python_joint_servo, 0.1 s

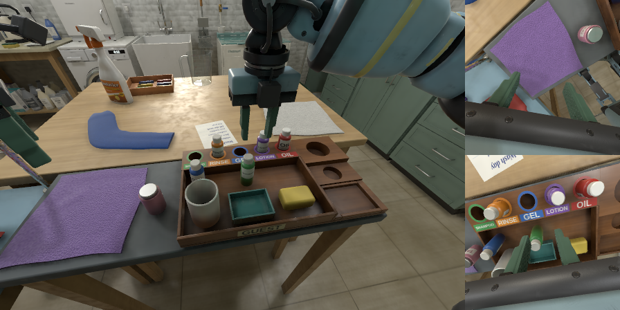R joints 142 26 -84 90 -74 103 -114, 526 -109 129, 0 1 -100, 1 -100 -1, 40. L joints 149 48 -85 102 112 -109 9, 479 253 175, -1 0 -100, -75 -66 1, 71. Torso joints 281. Base. Head -9 42. Camera 234 -13 338, 73 -11 -67, -15 -99 0
right.servo_j([2.476, 0.458, -1.469, 1.577, -1.294, 1.790, -1.990])
right.gripper.move(0.040)
left.servo_j([2.609, 0.845, -1.475, 1.773, 1.959, -1.911, 0.159])
left.gripper.move(0.071)
torso.move(0.281)
base.move(0.000, 0.000, 0.000)
head.move(-0.153, 0.734)

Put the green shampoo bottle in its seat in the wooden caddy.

right.servo_j([2.477, 0.452, -1.459, 1.630, -1.277, 1.783, -1.928])
left.servo_j([2.585, 0.879, -1.453, 1.776, 1.938, -1.930, -0.019])
left.gripper.move(0.069)
